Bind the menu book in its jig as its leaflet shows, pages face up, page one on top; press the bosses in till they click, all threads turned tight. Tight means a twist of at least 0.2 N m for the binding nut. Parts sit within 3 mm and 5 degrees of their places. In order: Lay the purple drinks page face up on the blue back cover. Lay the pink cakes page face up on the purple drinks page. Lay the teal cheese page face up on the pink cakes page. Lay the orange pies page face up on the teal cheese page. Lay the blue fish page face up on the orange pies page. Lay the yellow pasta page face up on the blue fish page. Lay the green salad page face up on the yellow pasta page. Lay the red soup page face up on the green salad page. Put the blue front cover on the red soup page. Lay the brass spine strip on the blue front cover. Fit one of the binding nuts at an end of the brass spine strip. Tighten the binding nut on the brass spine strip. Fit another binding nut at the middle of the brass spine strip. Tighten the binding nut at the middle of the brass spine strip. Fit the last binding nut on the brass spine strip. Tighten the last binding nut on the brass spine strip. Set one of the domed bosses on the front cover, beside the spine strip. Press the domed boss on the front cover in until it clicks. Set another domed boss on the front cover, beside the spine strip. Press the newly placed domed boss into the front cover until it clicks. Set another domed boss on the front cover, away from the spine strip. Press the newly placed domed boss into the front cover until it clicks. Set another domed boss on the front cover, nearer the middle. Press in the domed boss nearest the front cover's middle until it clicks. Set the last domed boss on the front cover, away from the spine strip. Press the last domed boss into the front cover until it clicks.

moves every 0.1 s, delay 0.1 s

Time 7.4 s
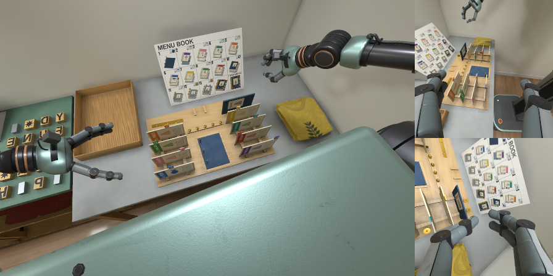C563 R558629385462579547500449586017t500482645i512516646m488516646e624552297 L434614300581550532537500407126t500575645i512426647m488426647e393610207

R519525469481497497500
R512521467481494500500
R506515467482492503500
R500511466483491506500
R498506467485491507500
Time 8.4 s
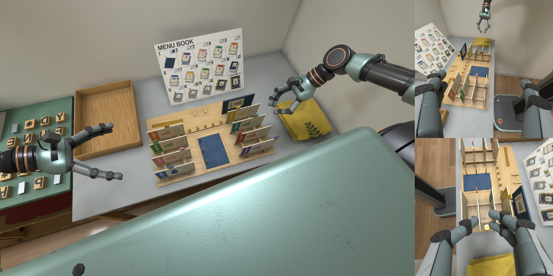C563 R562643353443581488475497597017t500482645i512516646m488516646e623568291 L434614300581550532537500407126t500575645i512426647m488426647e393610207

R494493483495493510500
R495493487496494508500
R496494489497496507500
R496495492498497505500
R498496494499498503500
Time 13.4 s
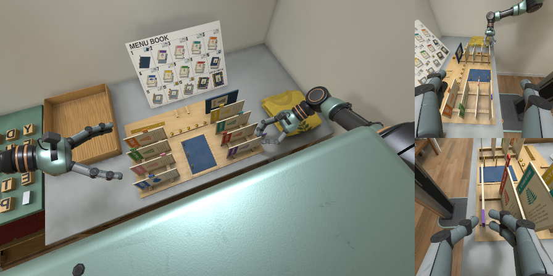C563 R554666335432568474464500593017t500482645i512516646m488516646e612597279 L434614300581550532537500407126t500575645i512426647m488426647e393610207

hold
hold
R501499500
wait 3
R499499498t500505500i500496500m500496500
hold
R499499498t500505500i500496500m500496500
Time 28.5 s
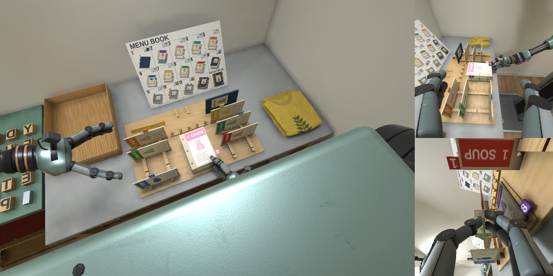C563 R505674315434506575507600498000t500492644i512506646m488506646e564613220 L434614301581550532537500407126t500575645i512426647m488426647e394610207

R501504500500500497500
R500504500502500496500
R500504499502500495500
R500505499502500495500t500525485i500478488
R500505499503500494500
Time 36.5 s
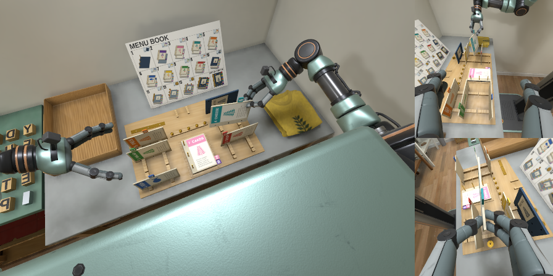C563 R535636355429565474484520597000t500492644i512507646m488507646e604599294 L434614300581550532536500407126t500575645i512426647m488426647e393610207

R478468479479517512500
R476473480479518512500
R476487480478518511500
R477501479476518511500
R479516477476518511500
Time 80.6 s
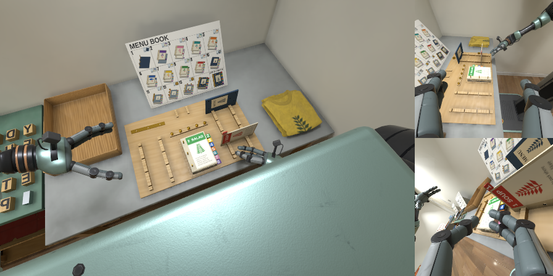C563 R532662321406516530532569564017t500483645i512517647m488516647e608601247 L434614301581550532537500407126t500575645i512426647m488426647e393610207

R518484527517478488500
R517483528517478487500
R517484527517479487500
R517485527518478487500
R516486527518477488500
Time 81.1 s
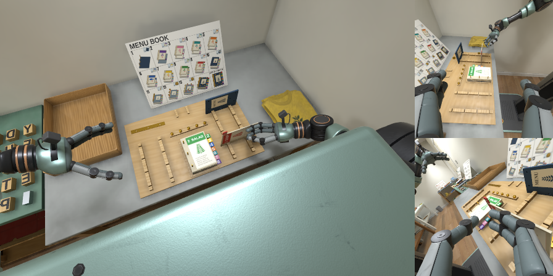C563 R541654335406535498512538592017t500483645i512517647m488516647e616593271 L434614301581550532537500407126t500575645i512426647m488426647e393610207

R516487526518477487500
R516491525518477487500
R516495524518477487500
R514503522517478487500
R511512518516480488500
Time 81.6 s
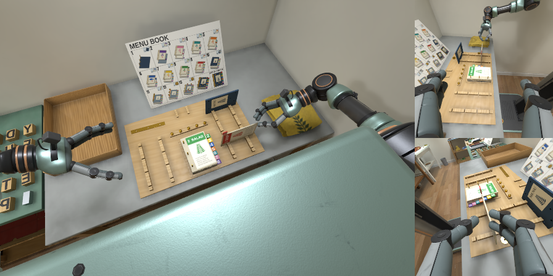C563 R551652349423560477476507597017t500483645i512517647m488516647e610596287 L434614300581550532537500407126t500575645i512426647m488426647e393610207

R503521509511486492500
R495526500505493496500
R491526496
R491522495501500499500
R494512497
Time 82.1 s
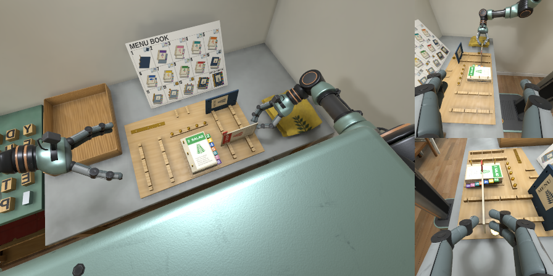C563 R549665350432568474464500593017t500483645i512517647m488516647e600605289 L434614300581550532537500407126t500575645i512426647m488426647e393610207

R498503498
hold
hold
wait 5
R499499499t500505500i500494500m500495500
R498500498
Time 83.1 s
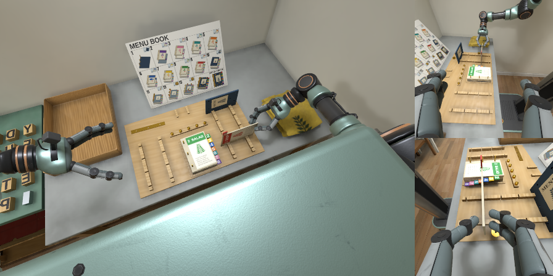C563 R548666350432568474464500593015t500484645i512516647m488515647e599606289 L434614300581550532537500407126t500575645i512426647m488426647e393610207

Rt500505500i500494500m500495500
R500500499499500500500t500505500i500494500m500495500
Rt500505500i500494500m500495500
R500499499500500500500t500505500i500494500m500495500
Rt500501500i500498499m500499500
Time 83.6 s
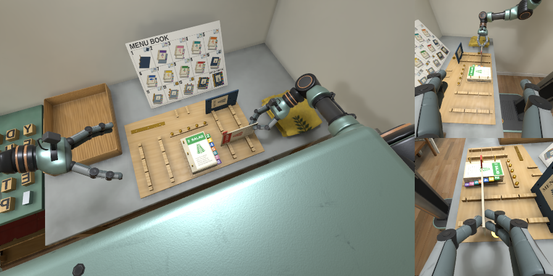C563 R548666350432568473464500593001t500490646i512508648m488509647e599606289 L434614300581550532537500407126t500575645i512426647m488426647e393610207

Rt500511494i500490495m500492496
Rt500521487i500483490m500484491
Rt500528482i500477487m500478488
Ri500478488m500479489
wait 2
R500492499
R500484499
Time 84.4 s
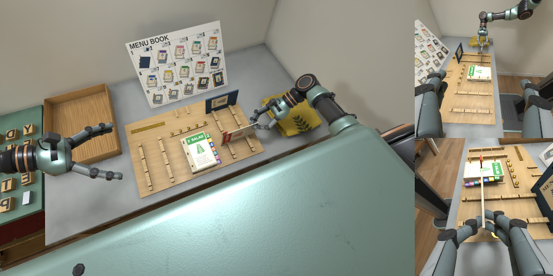C563 R548666350432568474464500593000t500492645i512507646m488507646e599606289 L434614300581550532537500407126t500575645i512426647m488426647e393610207

R501474499
R499467498499501501500
R493468493493506503500
R487475488486511506500
R482487484481516509500
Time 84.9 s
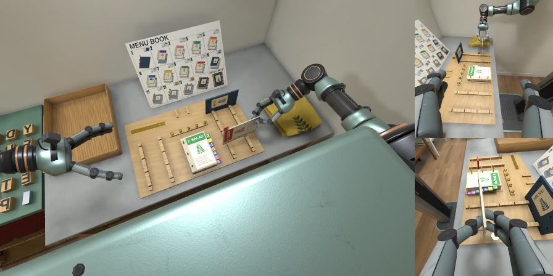C563 R546652348429565473470506595000t500493644i512507646m488507646e607599288 L434614300581550532536500407126t500575645i512426647m488426647e393610207

R480496482478518510500
R478500480477519511500
R478502480477519511500
R478504480476519511500
R479504480477519510500
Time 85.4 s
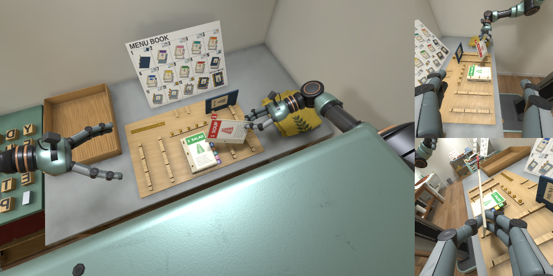C563 R534650339410539479497542591000t500493644i512507646m488507646e607603277 L434614300581550532537500407126t500575645i512426647m488426647e393610207

R478506479477520510500
R478508479477519510500
R478509480478518510500
R478511480478519510500
R478512480478519510500
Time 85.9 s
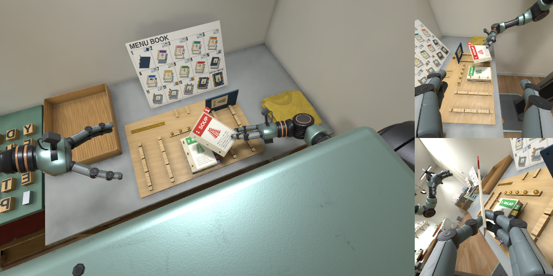C563 R522654329401517501514577562000t500493644i512507646m488507646e602609260 L434614301581550532537500407126t500575645i512426647m488426647e393610207

R478513479477519510500
R478514480477518509500
R478515480478518509500
R479517480479518509500
R480519481480517509500
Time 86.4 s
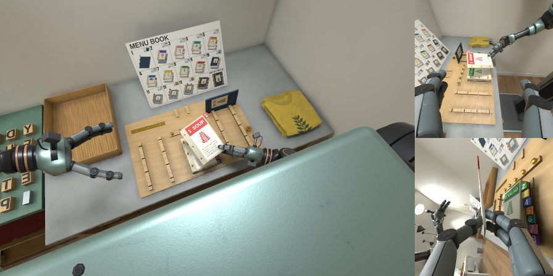C563 R510662320405506531512597520000t500493644i512507646m488507646e587614238 L434614301581550532537500407126t500575645i512426647m488426647e393611207

R486521487486512506500
R493522493493506503500
R498515498
R501507500499500500500t500525484m500479488
R501502500
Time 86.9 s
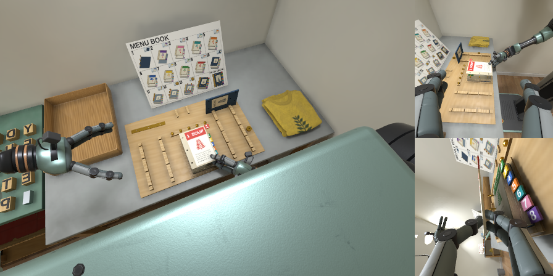C563 R505672316410505544506600501000t500493644i512507646m488507646e578617234 L434614301581550532537500407126t500575645i512426647m488426647e394610207

hold
hold
hold
R501503500499500498500
R501506501498501496500
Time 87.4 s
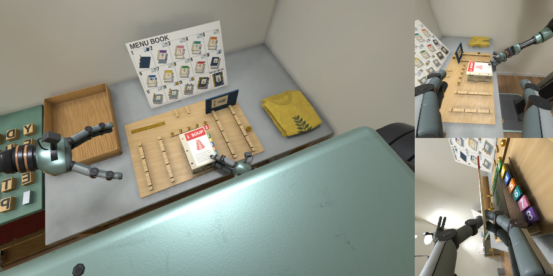C563 R505672316410506544507600500000t500493644i512507646m488507646e578617234 L434614301581550532537500407126t500575645i512426647m488426647e394610207

R501505501499501495500
R500501500501500496500
R500499499502500496500
R500499499502500496500
R500499499502500495500
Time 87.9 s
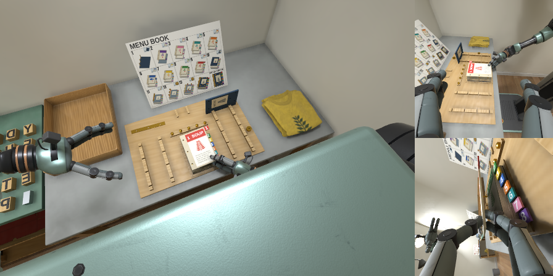C563 R505674316412513545515599500000t500492644i512507646m488507646e578616232 L434614301581550532537500407126t500575645i512426647m488426647e394610207

R500498499502500495500
R500497499502500494500
R500496499503500494500
R500497499502500496500
hold
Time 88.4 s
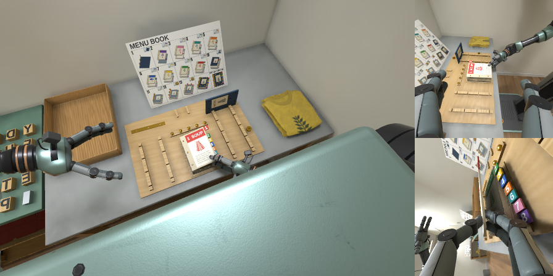C563 R505673316413520545525597504000t500493644i512507646m488507646e579615230 L434614301581550532537500407126t500575645i512426647m488426647e394610207

hold
R501499500
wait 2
Rt500513493i500488495m500489495
R501498499t500499500i500499500m500499500
R501496499t500499500i500501500m500501500
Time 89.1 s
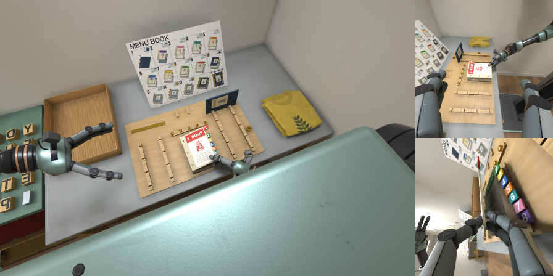C563 R505673316413521545525597504000t500491645i512507647m488507646e579614230 L434614301581550532537500407126t500575645i512426647m488426647e394610207

R503496498t500498500i500503500m500503500
R512495494t500498499i500504499m500504499
R521494490t500493500i500509500m500508500
R528492491502497498500t500493500i500509499
R529490498505492495500t500495501i500505500
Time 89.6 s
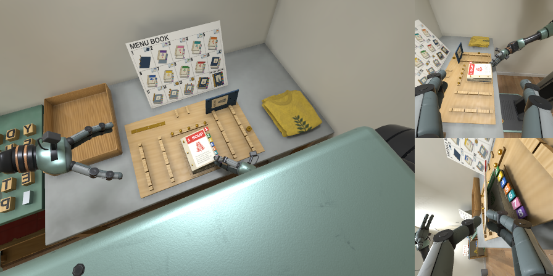C563 R512670313413522544527596505014t500484645i512516647m488515646e588610229 L434614301581550532537500407126t500575645i512426647m488426647e394610207

R523488514509486491500
R516487528513480487500
R510486535514478485500t500499500
R507487537514478485500
R506487536514478485500
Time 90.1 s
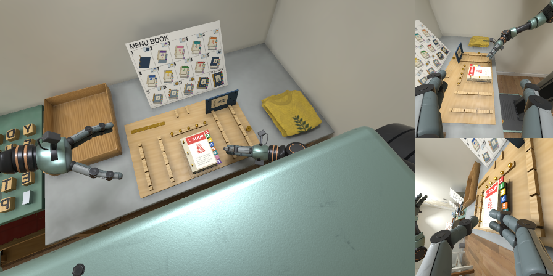C563 R520664326408536518540584537019t500482645i512518647m488517646e604606251 L434614301581550532537500407126t500575645i512426647m488426647e393610207

R506486536514477485500
R506486536514477485500
R505487536514478485500
R504487536514478485500
R503486536514477485500
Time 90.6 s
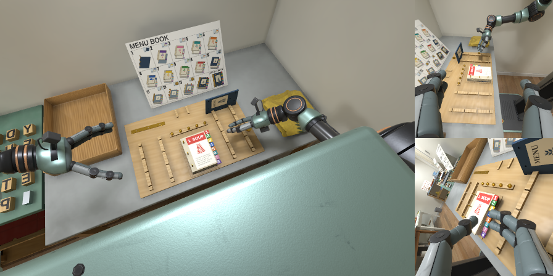C563 R524658345419559494537558573019t500481645i512517647m488517646e600609277 L434614301581550532537500407126t500575645i512426647m488426647e393610207

R503486536514478484500
R503487536514478484500
R502488535514478485500
R501488535514477485500
R501489535514477484500
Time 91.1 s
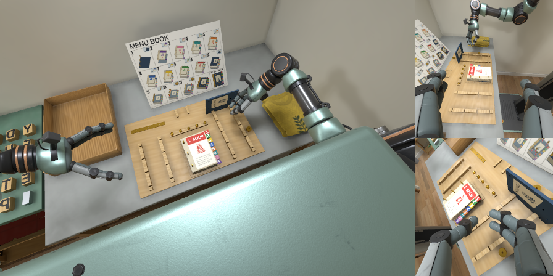C563 R526652365444581483513529595019t500481645i512517647m488517646e582612299 L434614300581550532537500407126t500575645i512426647m488426647e393610207

R501490536514477484500
R500492535514477484500
R498495535515477484500
R495502534514478485500
R493510531513480487500
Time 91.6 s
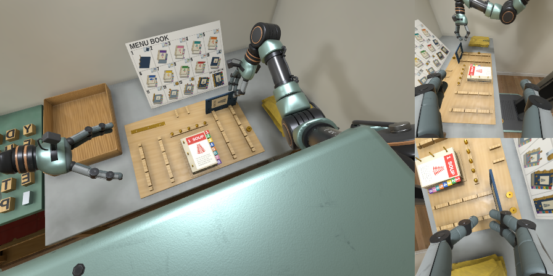C563 R526650384476597489476505597019t500481645i512517647m488517646e560607315 L434614300581550532537500407126t500575645i512426647m488426647e393610206

R490519518509487491500
R488527505505494495500
R489528498
R491523496
R495513497
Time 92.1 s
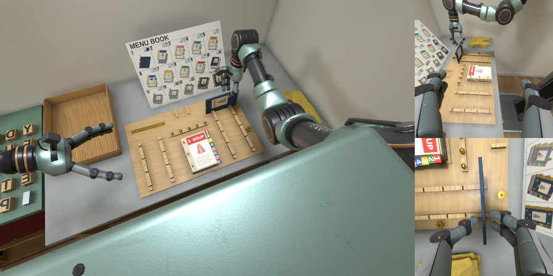C563 R521662389486599494464500593019t500481645i512517647m488517646e550608315 L434614300581550532537500407126t500575645i512426647m488426647e393610206

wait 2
R501499499
Rt500504500i500496500m500496500
R500500498t500505500i500495500m500495500
R500501498500499500500t500505500i500495500m500495500
Rt500505500i500495500m500495500
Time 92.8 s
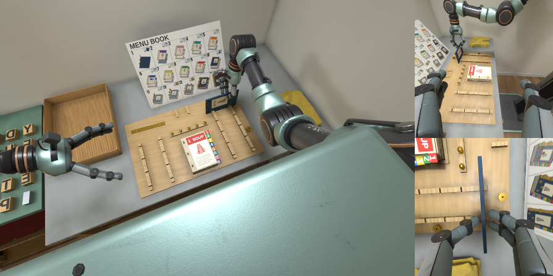C563 R520664389486599495464500593012t500485645i512514647m488514647e549608315 L434614300581550532537500407126t500575645i512426647m488426647e393610206

Rt500505500i500495500m500495500
Rt500505500i500495500m500495500
Rt500500501i500495500m500495500
Rt500505497i500496498m500496498
Rt500517491i500488494m500488494
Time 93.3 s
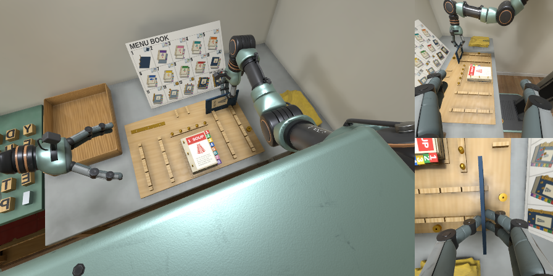C563 R520664389486599495464500593003t500488646i512509647m488508647e549608315 L434614300581550532537500407126t500575645i512426647m488426647e393610206

Rt500527484i500481490m500481490
Rt500528483i500480489m500479489
Ri500479489
hold
Rm500479489
hold
R501498499
R501492499
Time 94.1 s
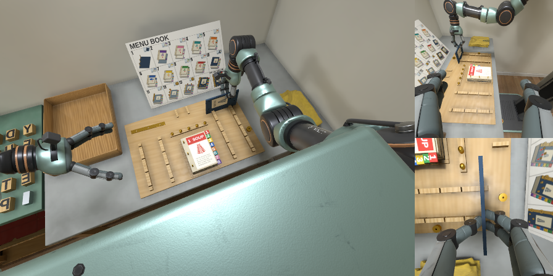C563 R520664388486599495464500593000t500491645i512508646m488508646e549608314 L434614300581550532537500407126t500575645i512426647m488426647e393610206

R501484499
R501473499
R501466498499501501500
R502472496491508504500
R504484492483515508500
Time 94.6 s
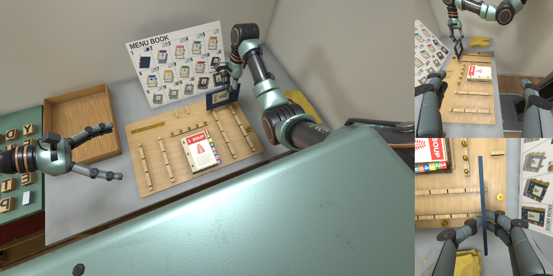C563 R521652388484598491468504595000t500491644i512508646m488508646e551606317 L434614300581550532536500407126t500575645i512426647m488426647e393610206

R506497488477519510500
R506507484475520511500
R504510479475521512500
R503510474476520511500
R502509470477519510500
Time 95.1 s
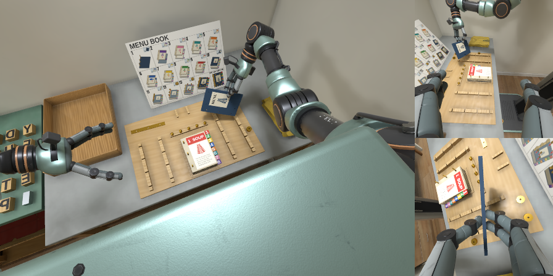C563 R522654378456581461499542591000t500491644i512508646m488508646e558601321 L434614300581550532537500407126t500575645i512426647m488426647e393610206

R500509466478519510500
R498509463479518510500
R496510460478518510500
R493509460479518510500
R490508461480518510500
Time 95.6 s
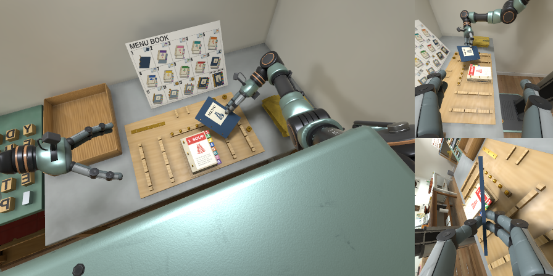C563 R519659358429553454515576564000t500491644i512508646m488508646e569611308 L434614300581550532536500407126t500575645i512426647m488426647e393610206

R488509460479517510500
R485510460479517510500
R481509461480517509500
R480509462480517509500
R479509462480517509500
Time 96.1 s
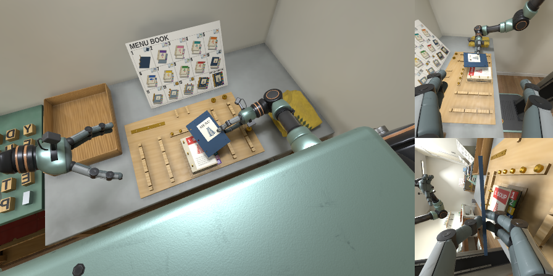C563 R509664338409523466515596525000t500491644i512508646m488508646e576620285 L434614300581550532537500407126t500575645i512426647m488426647e393610207

R480510466482516509500
R485516476487511507500
R492521486493506504500
R497515495498502501500
R499506499t500526484i500478488m500478488
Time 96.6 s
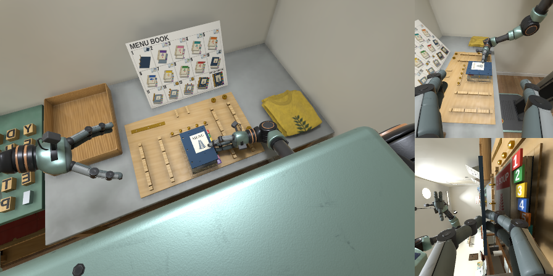C563 R503671328403508479508600503000t500491644i512508646m488508646e572624275 L434614301581550532537500407126t500575645i512426647m488426647e394610207

R501501499500500500500
hold
hold
hold
R500504500
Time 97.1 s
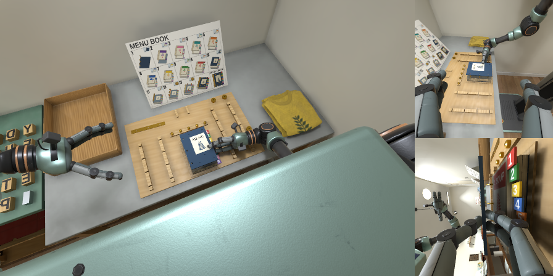C563 R503672328403508479508600503000t500491644i512508646m488508646e572624275 L434614300581550532537500407126t500575645i512426647m488426647e393610207

R500507501500499500500
R500505500501499498500
R501502500501500497500
R501501499501500496500
R500501499502500496500
